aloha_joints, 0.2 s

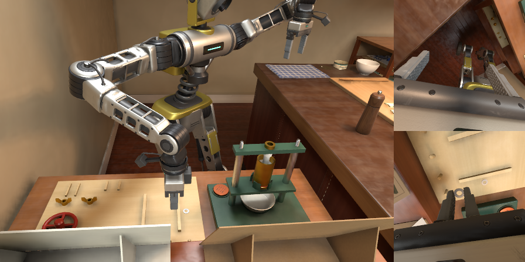R joints 96 81 -112 99 -92 73 -32, 386 -449 135, 1 0 -100, -76 65 -1, 18. L joints 137 63 -103 119 -57 105 -122, 318 256 411, 0 0 -100, 0 -100 0, 110. Torso joints 431. Base. Camera 775 -802 703, -57 63 -54, 72 69 5
[2.394, 1.104, -1.800, 2.073, -0.999, 1.838, -2.136, 1.00, 1.672, 1.419, -1.950, 1.725, -1.603, 1.282, -0.553, 0.16, 0.431, 0.000, 0.000, 0.000]

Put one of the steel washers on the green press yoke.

[2.391, 1.108, -1.803, 2.078, -1.004, 1.834, -2.136, 1.00, 1.755, 1.366, -1.944, 1.752, -1.565, 1.369, -0.623, 0.14, 0.433, 0.000, 0.000, 0.000]
